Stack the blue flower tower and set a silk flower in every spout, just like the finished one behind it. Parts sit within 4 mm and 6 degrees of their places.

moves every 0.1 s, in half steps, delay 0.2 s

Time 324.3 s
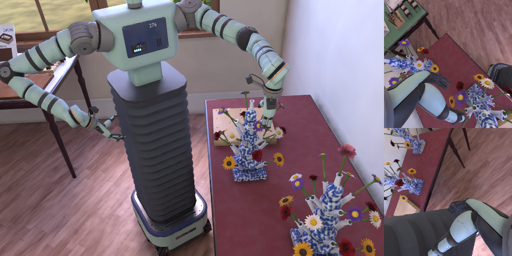C537 R411696518564522573525584452081t513490603i518589604m503590605e320625519 L556662480483578561496438578062t513498605i520424605m506424606e553615546

L516480563485488533500
L519486573483484531500
L521492583483482529500
L526500595481480525500
L530506603479478519500
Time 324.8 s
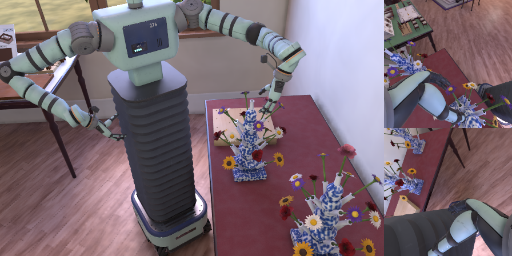C537 R412696519564523573525584452081t513490603i518589604m503590605e320625520 L558657496455577545504451587062t513498605i520424605m506424606e566620571

L534512607480476513500
L536516609482476509500
L536522607484478505500
L534526605486480501500
L534528601488480496500
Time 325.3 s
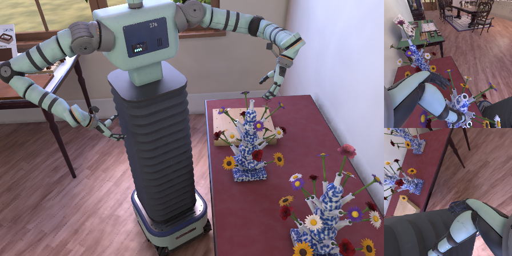C537 R412696519564523573525584452081t513490603i518589604m503590605e320625519 L566660523439577518489469594062t513498605i520424605m506424606e568622610

L536528599490480492500e468486603
L536532597494482490500e462492594
L534534597496484488500e457500584
L532534597495484486500e453504578
L532538597497486484500
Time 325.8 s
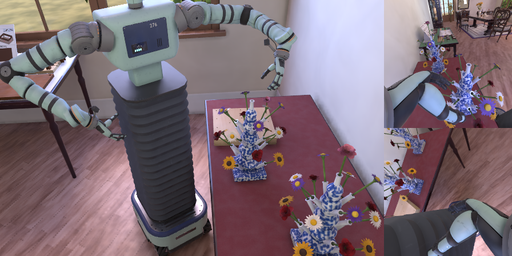C537 R412696519564523573525584452081t513490603i518589604m503590605e320625519 L576668550443582498469480593062t513498605i520424605m506424606e558619637

L532542595499486484500
L532542593499486482500
L529544591501488482500
L527548589503488480500
L527550587505490480500
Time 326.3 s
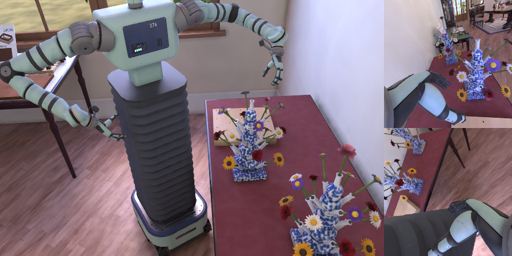C537 R412696519564523573525584452081t513490603i518589604m503590605e320625519 L585680577458590489454489588062t513498605i520424605m506424606e543624654

L525554587505490478500
L525558585507490478500
L523562581509492478500
L519568575509494476500
L517574569511494476500
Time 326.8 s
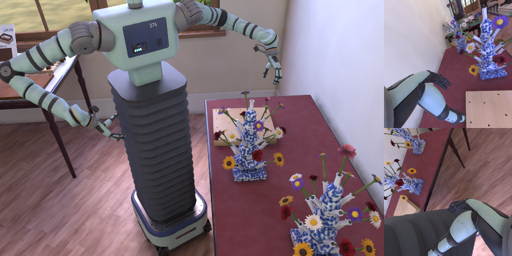C537 R412696519564523573525584452081t513490603i518589604m503590605e320625519 L592693599476596489445495583062t513498605i520424605m506424606e531631660

L514584560513494477500
L512588548511496480500
L505576528507498486500
L500558508506498492500
L500536498
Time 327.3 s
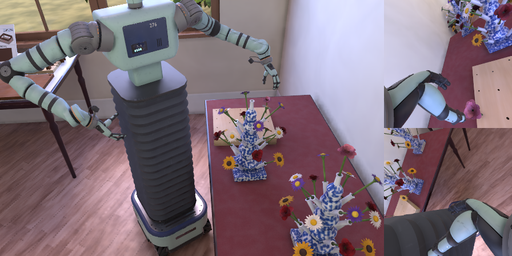C537 R412696519564523573525584452081t513490603i518589604m503590605e320625519 L597716619498600498440500580062t513498605i520424605m506424606e521646657

L500514496
hold
hold
hold
hold
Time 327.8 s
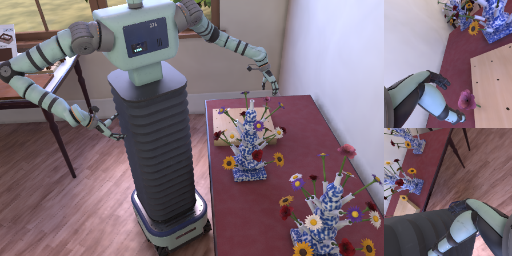C537 R412696519564523573525584452081t513490603i518589604m503590605e320625519 L597722620500600500439500580062t513498605i520424605m506424606e520649654

hold
L500500494
L502500492
hold
hold
L500530498i500502500m500501500
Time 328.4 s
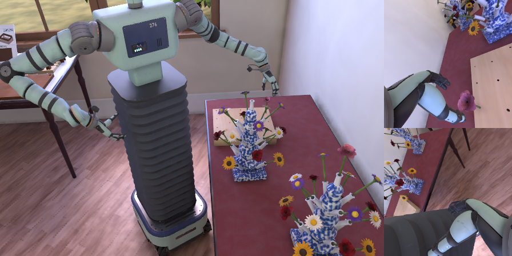C537 R412696519564523573525584452081t513490603i518589604m503590605e320625519 L597723619500600500439500580062t513498605i520424605m506424606e521650654

L500564496t500496500i500505500m500505500
L502574496
L502572496500500500500i500504500
L500558496t500496500m500502500
L500542498t500498500i500502500m500502500
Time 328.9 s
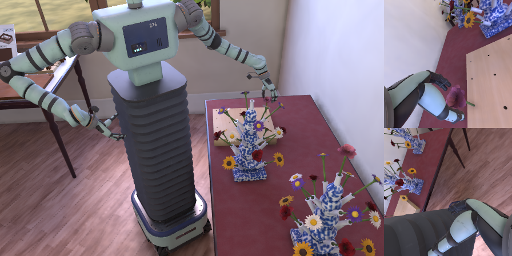C537 R412696519564523573525584452081t513490603i518589604m503590605e320625519 L597738619500600499440501580055t513495605i520428605m505428606e523658644

L500524498t500493500i500504500m500504499
L498510498t499500500i500501500m500501500
L498502500t500499500i500499500m500499500
hold
L502498498t500501500m500499500
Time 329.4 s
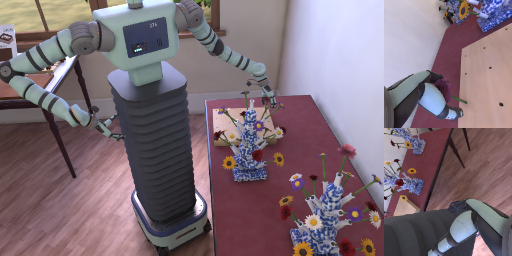C537 R412696519564523573525584452081t513490603i518589604m503590605e320625519 L597745619500600500440501580049t513492605i520430605m505430605e525661638

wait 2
Lt500498500i500503500m500503500
Lt500496500i500505500m500505500
Li500505500m500505500
Lt500496500i500505500m500505500
Lt500496500i500505500m500505500
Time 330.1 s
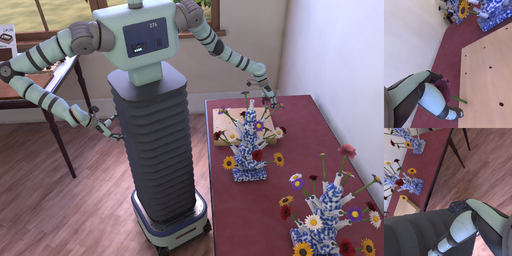C537 R412696519564523573525584452081t513490603i518589604m503590605e320625519 L597745619500600500440500580045t513490605i520432605m505432605e525661638

Lt500496500i500505500m500505500
Lt500496500i500505500m500505500
Lt500495500i500505500m500505500
Lt500495500i500505500m500505500
Lt500495500i500505500m500505500
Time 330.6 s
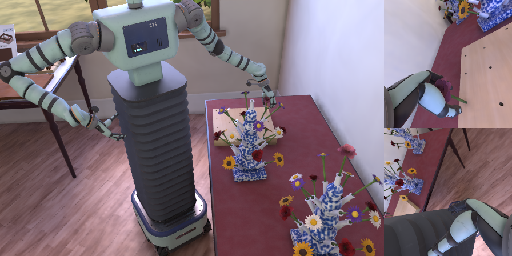C537 R412696519564523573525584452081t513490603i518589604m503590605e320625519 L597745619500600500440500580033t513485605i520440605m505440605e525661638

Lt500495500i500505500m500505500
Lt500494500i500505500m500505500
Lt500494500i500505500m500505500
Lt500494500i500505500m500506500
Lt500499500i500501500m500506500
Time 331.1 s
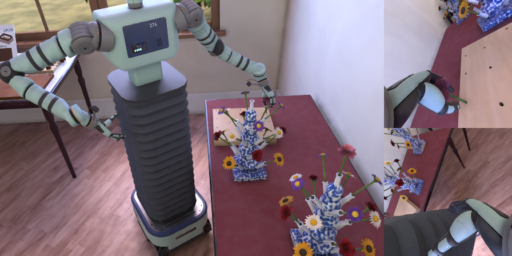C537 R412696519564523573525584452081t513490603i518589604m503590605e320625519 L597745619500600500440500580020t513478605i520446605m505446605e525661638

Lm500506500
Lm500506500
Lt500497499i500502499m500502499
Lt500492498i499504499m500501498
Lt500491498i499504499m500501498
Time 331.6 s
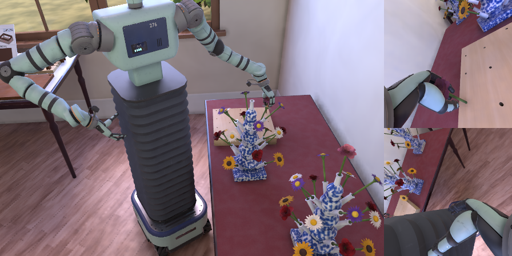C537 R412696519564523573525584452081t513490603i518589604m503590605e320625519 L597745619500600500440500580012t513476605i520448606m505455606e525661638

hold
Lt501496499i500503499
L500496498
L500490498
L500482500
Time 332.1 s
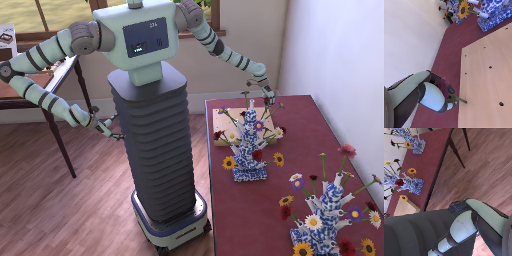C537 R412696519564523573525584452081t513490603i518589604m503590605e320625519 L597745619500600500440501580005t513471604i520450605m505457604e525661638

L500472500
L498468498
L498468498
L500466500
L502454500
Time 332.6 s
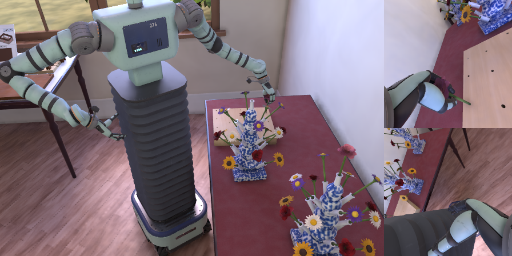C537 R412696519564523573525584452081t513490603i518589604m503590605e320625519 L597739618501600500440500580004t513470603i520451604m505457604e523659644

L500440496
L491426478500504502500
L484418457498510502500
L476422437498512500500
L471426425500510500500
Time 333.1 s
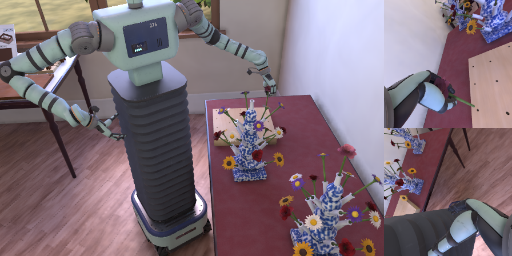C537 R412696519564523573525584452081t513490603i518589604m503590605e320625519 L595722614500600500442500582004t513470603i520451604m505457604e521649654

L469430419500512502500t499498500
L469434417498512502500
L469434417498512502500
L467434417498512500500
L467434417500512500500
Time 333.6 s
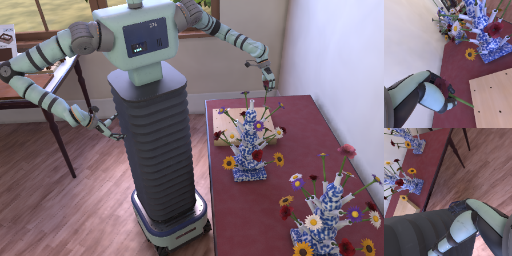C537 R412696519564523573525584452081t513490603i518589604m503590605e320625519 L587703593500600500451500587005t512471604i520451604m505457604e525640659

L469434419500512502500
L469432419498512502500e539486480
L467432419498512500500
L467432419500512500500
L467432421500512502500
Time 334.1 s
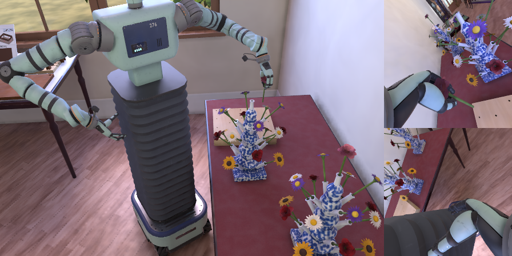C537 R412696519564523573525584452081t513490603i518589604m503590605e320625519 L579685571500600500461500592005t512471604i520451604m505457604e535635655

L467430421498510502500t502497499
L467430421498510500500
L467430423500512500500
L467428425500512502500
L465428425498512502500e552460436
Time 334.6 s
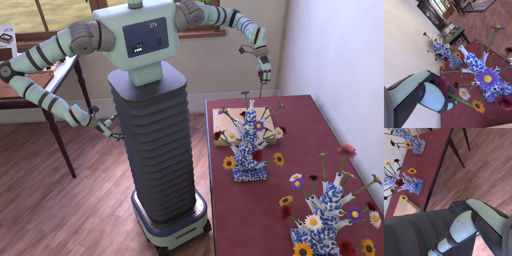C537 R412696519564523573525584452081t513490603i518589604m503590605e320625519 L570667549500600500471500596004t513470603i520451604m505457604e552625643

L465428425498512500500e547460432
L465426425498512500500e543460428
L463428425498512502500e539464420
L461430425498512502500t499498500e533476415
L461440427500512502500e527496413
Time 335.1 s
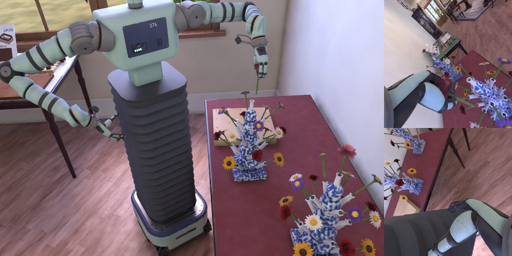C537 R412695519564523573525584452081t513490603i518589604m503590605e320625519 L562649531500600500480500598004t513470603i520451604m505457604e563615628

L472472447e513514433
L485510473498504500500e503526470
L494516490
L498508500
hold
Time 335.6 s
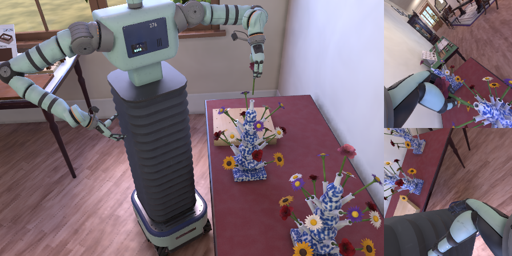C537 R412696518564523573525584452081t513490603i518589604m503590605e320625519 L555643517500600501487499599005t512471604i520451604m505457604e569615610

hold
hold
hold
hold
L500498502
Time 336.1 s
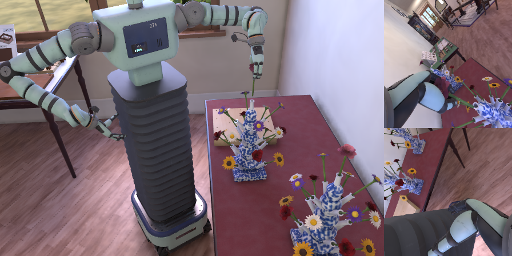C537 R412696519564523573525584452081t513490603i518589604m503590605e320625519 L555643517500600500487500599005t512471604i520451604m505457604e569616610

L498498504
hold
hold
Lt502497500
hold
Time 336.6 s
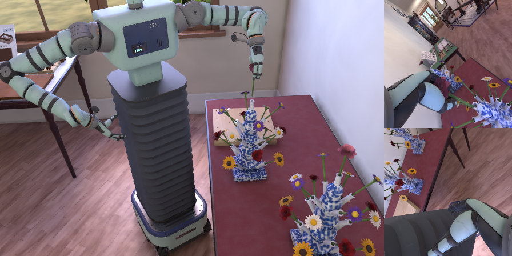C537 R412696519564523573525584452081t513490603i518589604m503590605e320625519 L555643517500600500487500599005t512471604i520451604m505457604e569616610

hold
L500500500496500500500
L500506500492500500500
L498514500492500498500
L498522500
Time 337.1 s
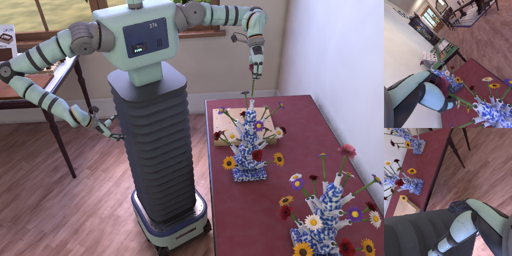C537 R412696519564523573525584452081t513490603i518589604m503590605e320625519 L555644517500600497487503599005t513471604i520450605m505457604e569617611

L498530500498500500500
L500536500
L500536500t500497499
L500532500
L500522500
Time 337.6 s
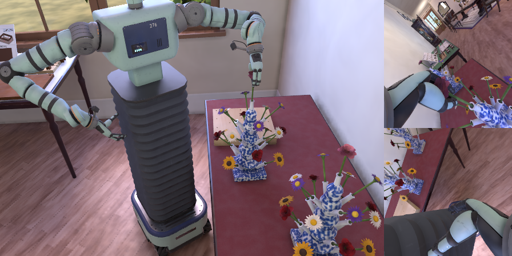C537 R412696519564523573525584452081t513490603i518589604m503590605e320625519 L555653517500600495487505599005t513471604i520450605m505457604e567623613

L500512500
L500504500
hold
L498498502
hold
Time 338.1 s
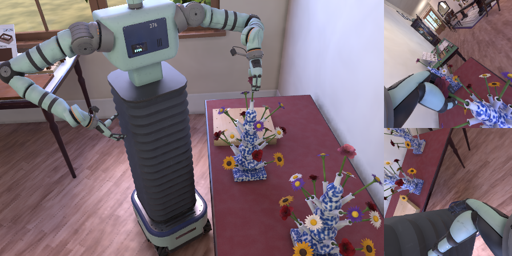C537 R412696519564523573525584452081t513490603i518589604m503590605e320625519 L555657517500600495487505599005t513471604i520450605m505457604e566626613

L500498500
hold
Lt499499500i499502500
Lt500499500i500501500
Lt500501500i500499500m500499500
Lt501501500i500499500m500498500
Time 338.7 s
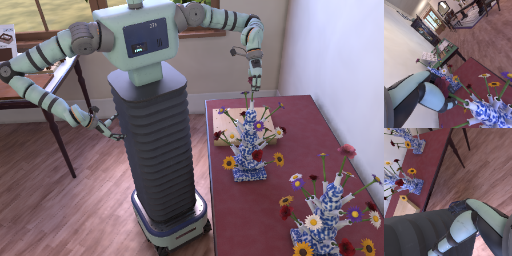C537 R412696519564523573525584452081t513490603i518589604m503590605e320625519 L555657517500600495487505599005t513471604i520450605m505457604e566626613

Lt501502500i500498500m500497500
Lt500502500i500498500m500497500
Lt500506500i500494500m500492501
Lt500513500i500487500m500484501
Lt500517500i500483500m500480501
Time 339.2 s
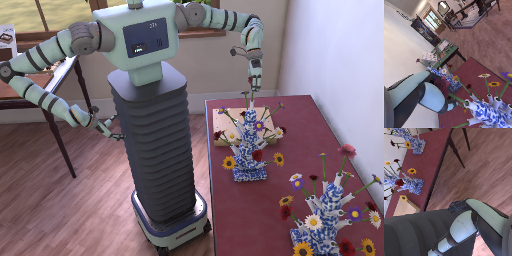C537 R412696519564523573525584452081t513490603i518589604m503590605e320625519 L555657517500600495487505599013t513474604i520446605m505453604e566626613

Lt500519500i500481500m500479501
Lt499516500i500485500m500482500
Lt500510500i500492500m500488500
Lt500505500
hold
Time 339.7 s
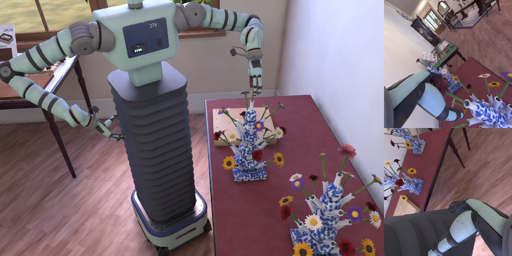C537 R412696519564523573525584452081t513490603i518589604m503590605e320625519 L555657517500600495487505599060t513497604i521423605m506425605e566626613

hold
hold
L500484500
L500470500
L500458500
L500448502e508470498
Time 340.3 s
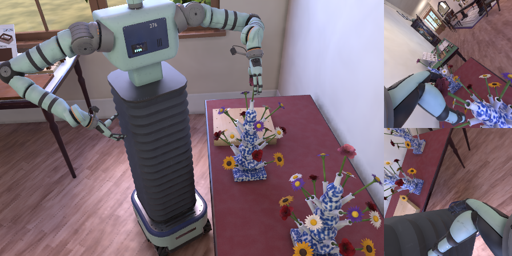C537 R412696519564523573525584452081t513490603i518589604m503590605e320625519 L555654517500600495487505599063t513499604i521423605m506423605e567624613

L498440502e508468494
L498436500
L500436500
L500436500500502500500
L500444504500504500500
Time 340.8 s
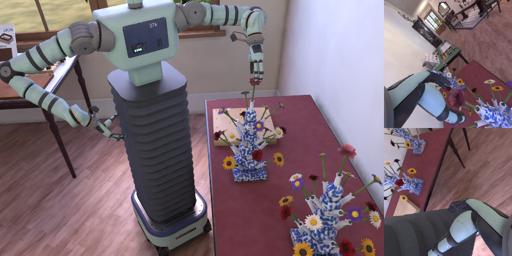C537 R412696519564523573525584452081t513490603i518589604m503590605e320625519 L555639517501600495487505599063t513499604i521423605m506423605e569614611

L503458514500506500500
L506484548500514500500e488484550
L509506582500520500500e475502591
L508506600500522500500e466520597
L502498606500524502500
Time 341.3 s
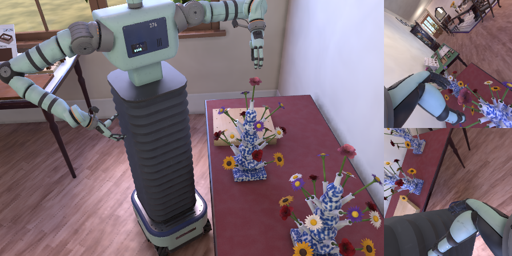C537 R412695518564523573525584452081t513490603i518589604m503590605e320625519 L556631526500600494497506600063t513499604i520423605m506423605e567608622

L498486606502524500500
L494492602504522500500
L486498599504522500500
L480506595502522500500
L477512581502520500500
